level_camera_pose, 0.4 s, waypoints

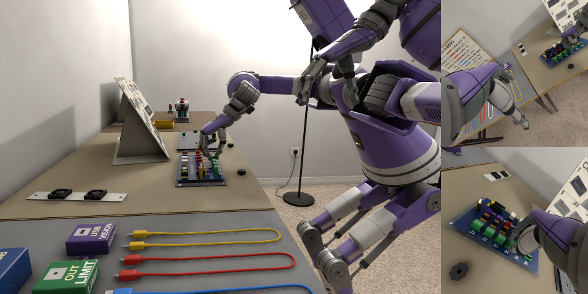R -21 272 894, 0 100 0, -99 0 -11, 6, tips 15 36 124, 23 57 126, 6 57 125, -10 43 56. L 224 58 602, 0 100 0, 99 0 10, 96, tips 15 12 123, 21 -106 124, 4 -106 125, -13 -107 122. Base. Camera 317, 0 26 96, 100 -1 0
R495568474500600500401500489006t500500500i500500500m500500500r500500500 L556514400500600500599500510096t500500500i500500500m500500500r500500500 B500500500

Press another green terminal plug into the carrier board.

R495570474500600500401500488000t503524490i497487495m499489495r500500499
